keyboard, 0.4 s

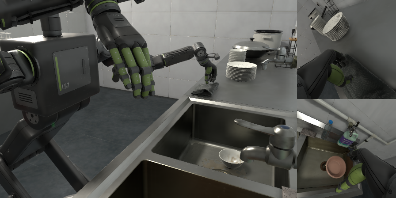R -37 140 460, 0 100 0, 61 0 -79, 96, tips 15 -12 123, 21 106 124, 4 106 125, -13 107 122, -28 104 102. L 358 397 1338, 2 100 2, -74 2 -67, 36, tips 15 -21 124, 21 -72 125, 4 -72 125, -13 -72 122, -28 -74 110. Camera 1248, 0 35 94, 100 1 0

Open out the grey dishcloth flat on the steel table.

L> a1 r53 s12 k1 e6 j1 x19 thumb 1 -9 -2 index 0 4 -1 middle 0 1 0
